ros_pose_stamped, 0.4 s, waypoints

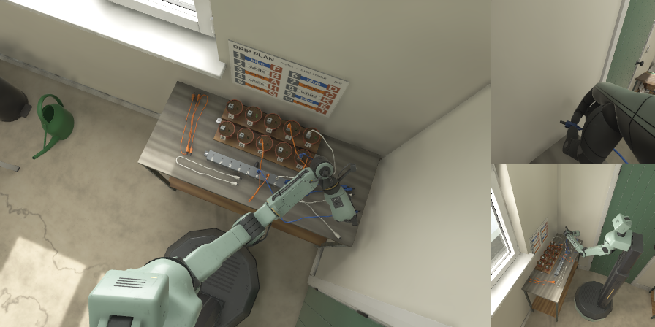R 523 -473 143, 7 -52 -85, -85 -48 22, 1, tips 23 41 128, 25 67 130, 8 54 76, -13 51 68. Base. Camera 231 -148 1519, 22 10 -97, 38 -92 0
pose: {position: {x: 0.5235, y: -0.4732, z: 0.1433}, orientation: {x: 0.846, y: -0.460, z: 0.160, w: 0.219}}
gripper: {position: 0.0008}
thumb: {thumb_x: 0.0227, thumb_y: 0.0410, thumb_z: 0.1280}
index: {index_x: 0.0246, index_y: 0.0674, index_z: 0.1302}
middle: {middle_x: 0.0084, middle_y: 0.0544, middle_z: 0.0758}
ring: {ring_x: -0.0134, ring_y: 0.0512, ring_z: 0.0676}
base: {forward: 0.0000, left: 0.0000, turn_left: 0.000}

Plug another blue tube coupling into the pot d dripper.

pose: {position: {x: 0.5418, y: -0.4543, z: 0.2084}, orientation: {x: 0.889, y: -0.328, z: 0.163, w: 0.276}}
gripper: {position: 0.0000}
thumb: {thumb_x: 0.0236, thumb_y: 0.0496, thumb_z: 0.1239}
index: {index_x: 0.0261, index_y: 0.0589, index_z: 0.1261}
middle: {middle_x: 0.0084, middle_y: 0.0545, middle_z: 0.0758}
ring: {ring_x: -0.0134, ring_y: 0.0505, ring_z: 0.0681}
